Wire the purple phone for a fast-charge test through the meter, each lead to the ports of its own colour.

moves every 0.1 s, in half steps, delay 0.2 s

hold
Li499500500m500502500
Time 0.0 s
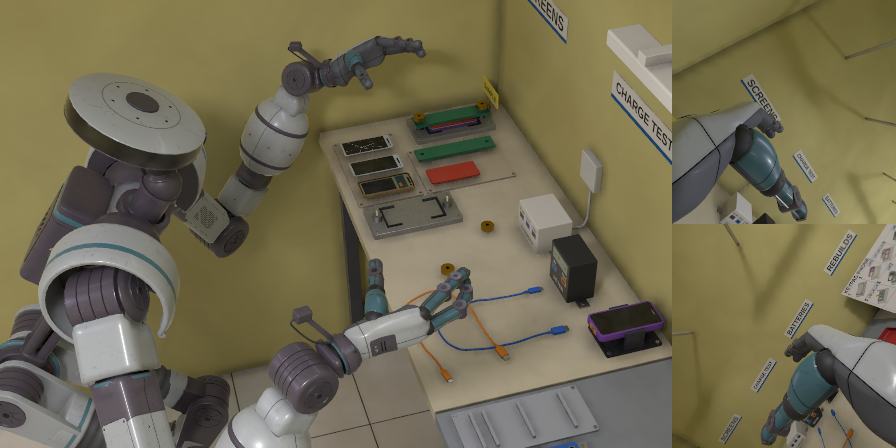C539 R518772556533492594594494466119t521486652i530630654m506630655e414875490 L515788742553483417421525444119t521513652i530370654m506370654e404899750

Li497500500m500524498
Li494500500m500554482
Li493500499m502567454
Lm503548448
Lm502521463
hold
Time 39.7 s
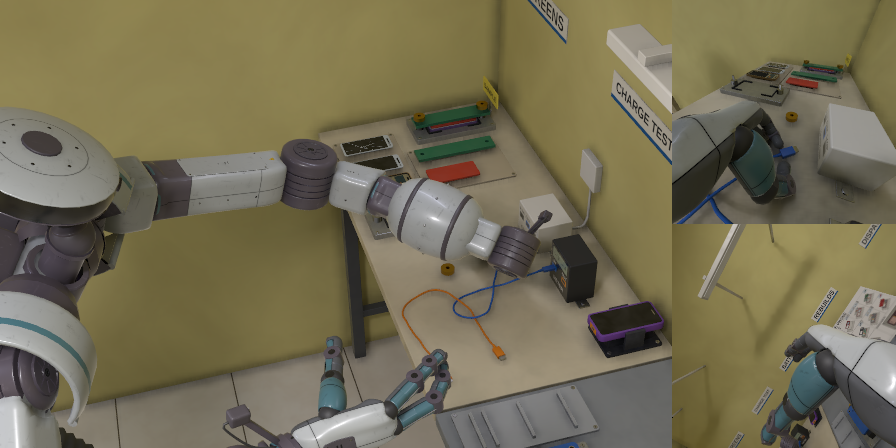C539 R504745486533491594594494466119t521486652i530630654m506630655e389834408 L572872675539583540571500430013t524466633i526419635m509446593e468807674

hold
Li500499500
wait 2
L504506505
L504504508t500499501i500501500
Lt500496500i501505500
hold
Li500505500
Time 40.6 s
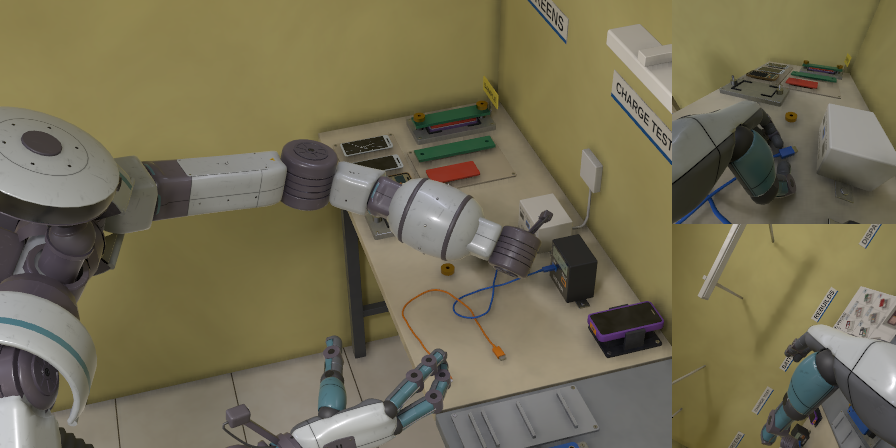C539 R504745486533491594594494466119t521486652i530630654m506630655e389834408 L572872675539583540571500430011t525464633i526419635m509446593e468807674

Lt499498500i500505500
Lt499498500i500505500
Lt499498500i500505500
Lt499497500i500505500
Lt499500499i500501499
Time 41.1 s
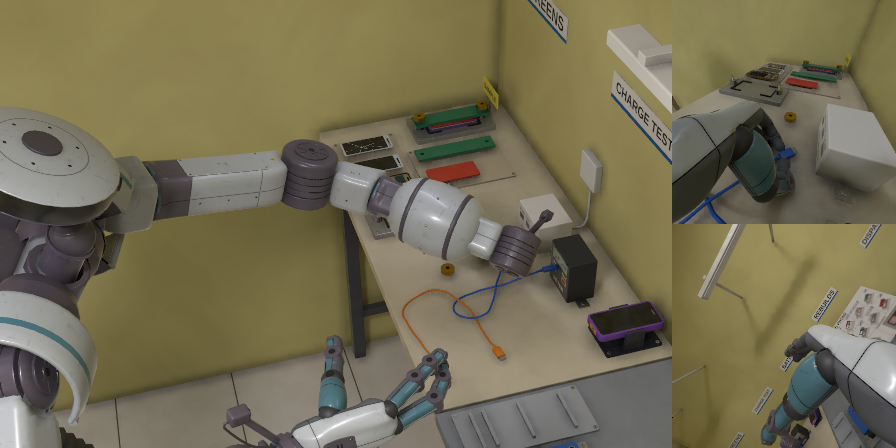C539 R504745486533491594594494466119t521486652i530630654m506630655e389834408 L572872675539583540572500430004t525461633i527427636m509446593e468807673

Lt500497499i501503498m500500497
Lt500495498i501504497m500501496
Lt500497499i501502499
Lt500496499i500503499m500500496
L500496500m500500496
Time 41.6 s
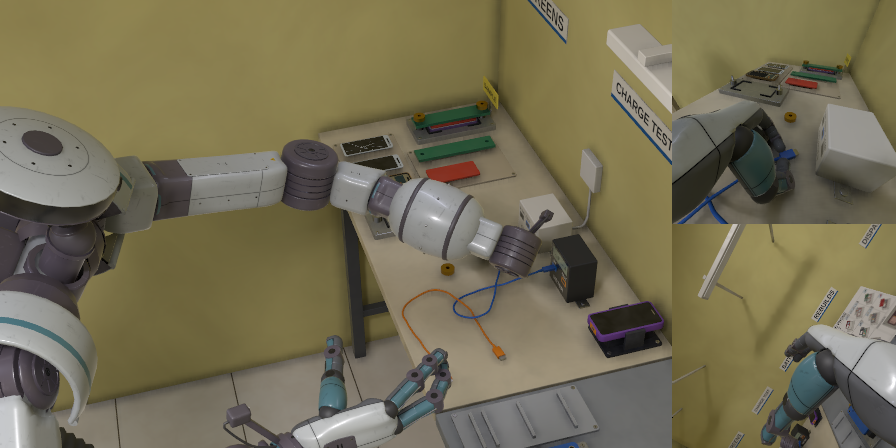C539 R504745486533492594594494466119t521486652i530630654m506630655e389834408 L572873675539583540572500430002t525460632i527429635m509447589e468807673

L499486502m500500496
L488474499t500496499i501504499m500500497
L478464496500502500500m500500497
L473462499500508500500t500497499m500499497
L472464506501516498500t500496499
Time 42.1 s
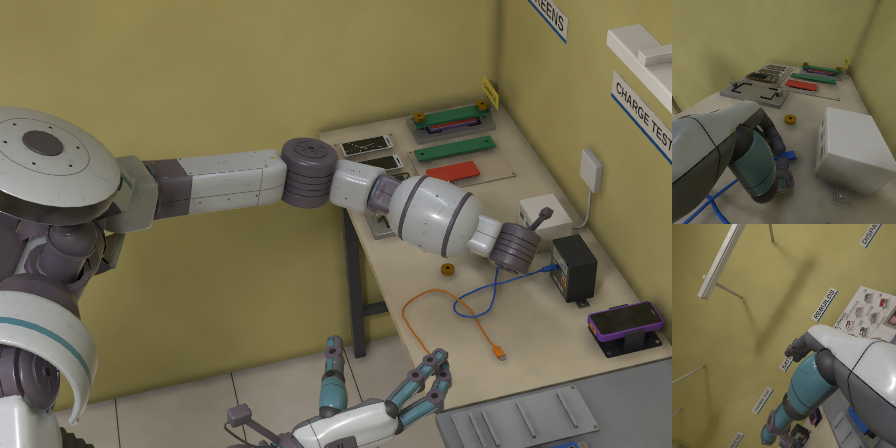C539 R504745486533492594594494466119t521486652i530630654m506630655e389834408 L571869675539583540571500430002t524460633i527429635m509446584e467805677

L476472517502526497500i500504498m500499498
L483480525502534494500t501495498i501505497m500499498
L488488529502538494500t501494498i501506497m500499497
L491494528504538495500t501493497
L495496529504536495500i501507496
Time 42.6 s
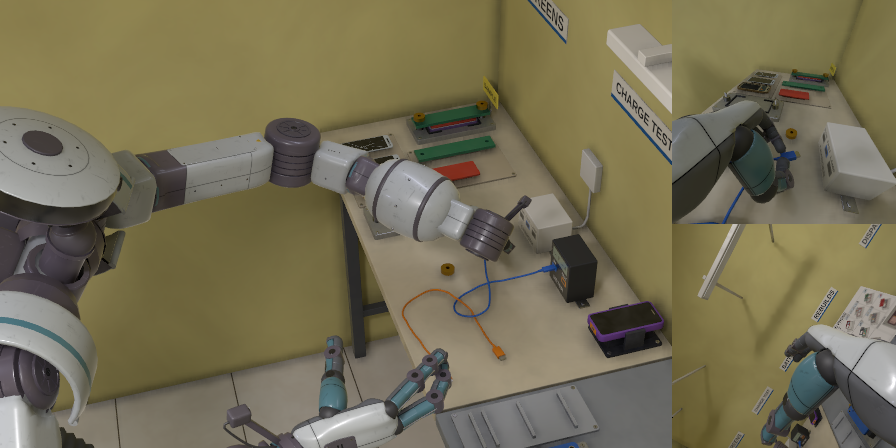C539 R504745486533491594594494466119t521486652i530630654m506630655e389834409 L566861678549581532555499417002t524460633i527429636m509445581e455802694

L501498528502534494500t501494498i501506497e451480553
L513502525501528496500t501493497
L524508521501520498500i501507496
L533512516501512498500
L533512510
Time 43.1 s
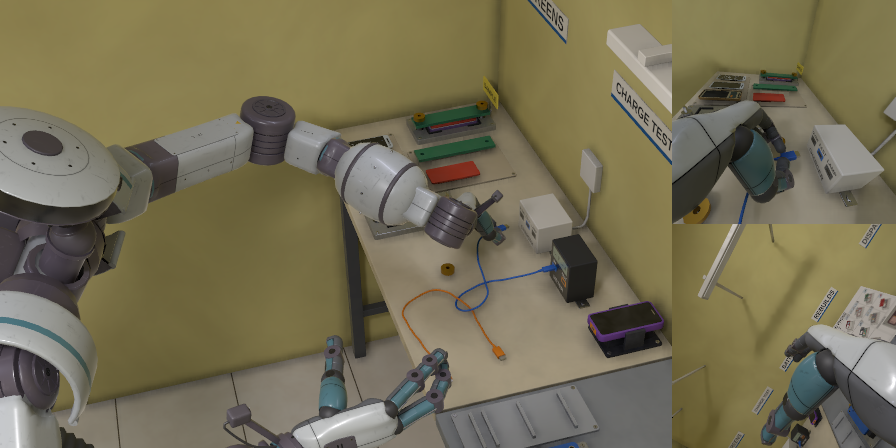C539 R504745487533491594594494466119t521486652i530630654m506630655e389834408 L567861685560578518529500404002t525459633i527429636m509444579e446799704

L522506504
Lt501494498i501506497
Lt501496499i501504498
Lt501497499i501503498m500500501
Lm500500502
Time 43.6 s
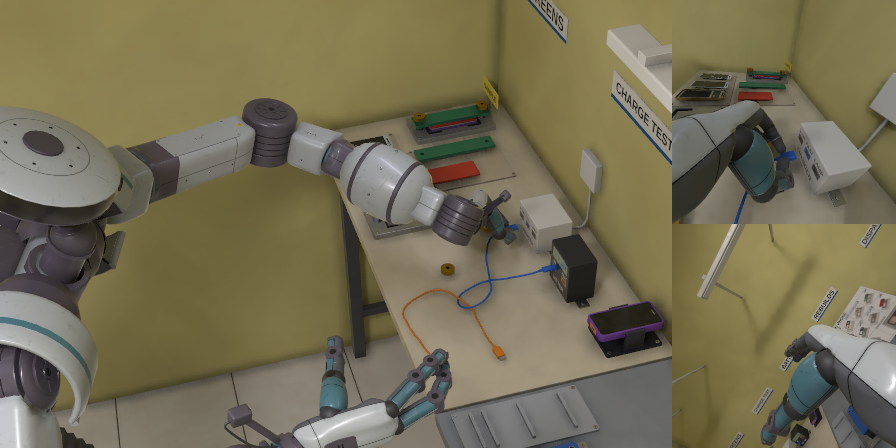C539 R504745486533492594594494466119t521486652i530630654m506630655e389834408 L572863686561578516525500403002t525459633i527429636m509444579e447799702

hold
hold
hold
hold
L503500500505500504500
L503500500511500509500
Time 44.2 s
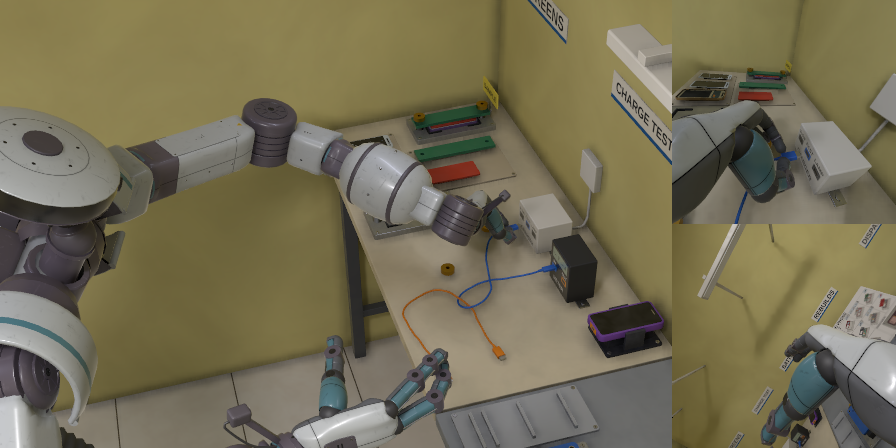C539 R504745486533492594594494466119t521486652i530630654m506630655e389834408 L572863686561578516525500403002t525460633i527429635m509444581e447799702

L506498499516500512500
L507496501519500515500
L508496499521502516500
L507498498519502515500e527492475
L506500499514500511500
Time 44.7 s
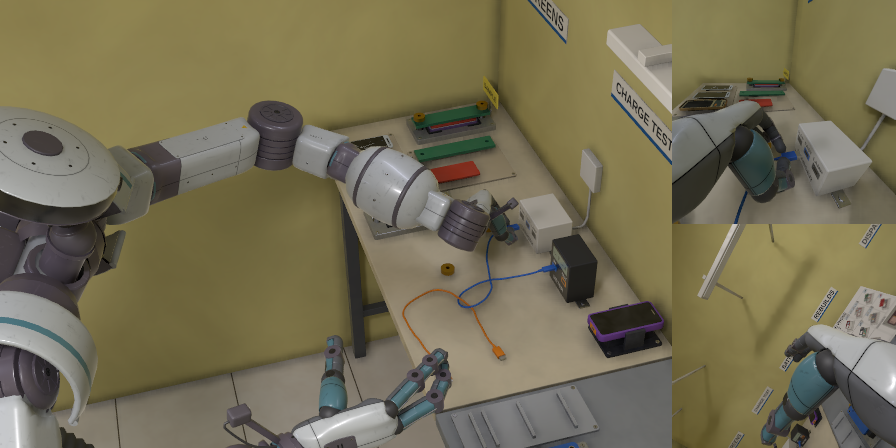C539 R504745486533492594594494466119t521486652i530630654m506630655e389834408 L573862687552581527524516404003t525460633i527429635m509444581e453799697

L507498501509500505500
hold
L502500501502500501500
hold
hold
